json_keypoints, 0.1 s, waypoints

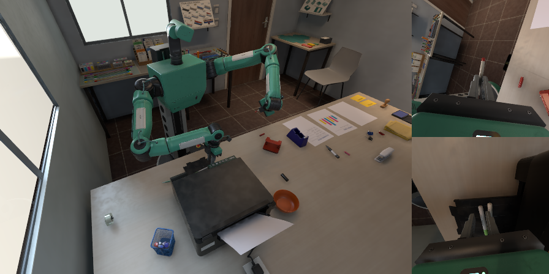R 547 -119 94, -2 -13 -99, 99 -11 -1, 25. L 482 368 212, -64 41 -65, 71 0 -70, 8. Base. Camera 1121 -571 927, -60 44 -67, 61 80 -2
{"right": {"points": [550.1, -103.1, 212.7, 524.8, -116.6, 94.0, 569.7, -121.4, 93.6]}, "left": {"points": [558.9, 318.0, 290.2, 492.5, 367.8, 202.4, 472.4, 367.7, 222.2]}, "base": [0.0, 0.0, 0.000]}

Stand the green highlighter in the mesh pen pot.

{"right": {"points": [549.1, -108.7, 187.9, 524.0, -122.4, 69.1, 568.9, -126.9, 68.7]}, "left": {"points": [558.9, 316.9, 290.8, 493.0, 366.8, 202.7, 472.8, 366.9, 222.4]}, "base": [0.0, 0.0, 0.001]}
